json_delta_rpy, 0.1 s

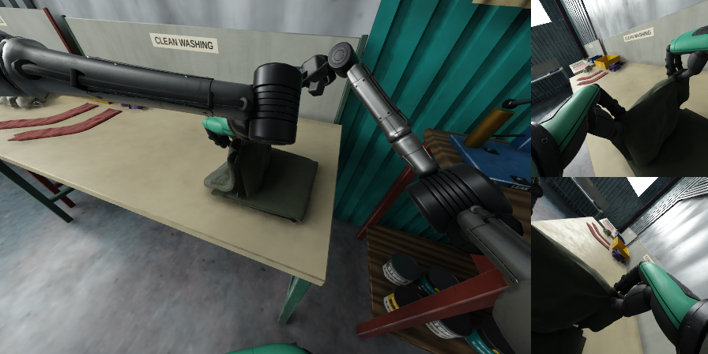R 700 -103 1029, 37 28 -88, 43 79 43, 4, tips 18 32 125, 23 50 125, 4 51 126, -13 47 121, -28 88 110. L 529 -15 1028, 48 -8 -87, -71 -62 -33, 4, tips 12 -31 125, 24 -49 125, 6 -51 127, -13 -48 122, -27 -49 109. Base. Head -9 32. Camera 177 -14 1232, 72 -13 -68, -15 -99 3

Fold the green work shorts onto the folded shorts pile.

{"right": {"position": {"x": -1.9, "y": -4.7, "z": -6.0}, "grip": 0.00}, "left": {"position": {"x": -2.7, "y": -4.2, "z": -5.4}, "grip": 0.00}}
